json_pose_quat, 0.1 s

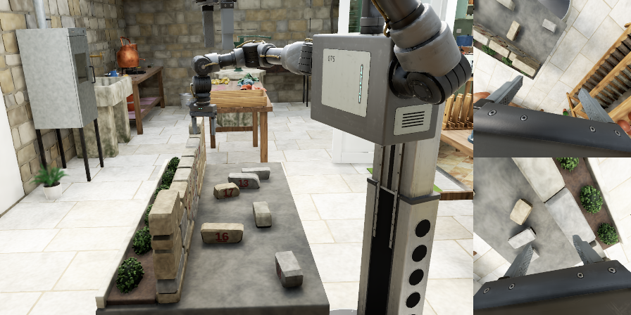R 357 -686 263, 1 1 -100, 73 -68 0, 79. L 544 142 671, 0 0 -100, 0 100 0, 110. Base. Camera 802 936 702, -32 -89 -32, -94 35 -3
{"right": {"position": [0.357, -0.686, 0.263], "rotation": [0.005, -0.916, -0.401, -0.007], "gripper": 0.079}, "left": {"position": [0.544, 0.142, 0.671], "rotation": [0.001, 0.000, -1.000, 0.000], "gripper": 0.110}, "base": [0.000, 0.000, 0.000]}

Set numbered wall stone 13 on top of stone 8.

{"right": {"position": [0.304, -0.663, 0.227], "rotation": [0.003, -0.980, -0.198, -0.002]}, "left": {"position": [0.544, 0.141, 0.671], "rotation": [0.000, 0.000, -1.000, 0.000]}}
